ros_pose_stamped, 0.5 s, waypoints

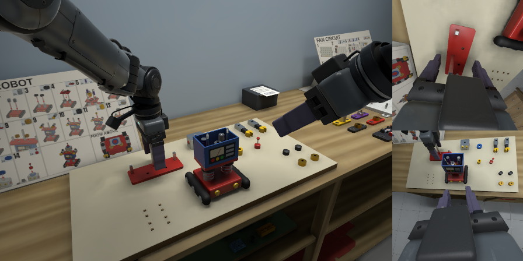R 74 -44 253, 65 27 -71, 38 -92 0, 38. L 330 170 69, 0 0 -100, -98 -19 0, 78. Base. Camera -219 195 430, 85 -23 -47, -28 -96 -4
right_pose: {position: {x: 0.0739, y: -0.0443, z: 0.2528}, orientation: {x: -0.906, y: -0.180, z: -0.375, w: 0.075}}
right_gripper: {position: 0.0380}
left_pose: {position: {x: 0.3296, y: 0.1705, z: 0.0693}, orientation: {x: -0.773, y: 0.635, z: 0.000, w: 0.000}}
left_gripper: {position: 0.0777}
base: {forward: 0.0000, left: 0.0000, turn_left: 0.000}

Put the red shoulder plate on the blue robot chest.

left_pose: {position: {x: 0.3307, y: 0.1716, z: 0.0346}, orientation: {x: -0.768, y: 0.641, z: -0.002, w: 0.001}}
base: {forward: 0.0000, left: -0.0001, turn_left: 0.000}
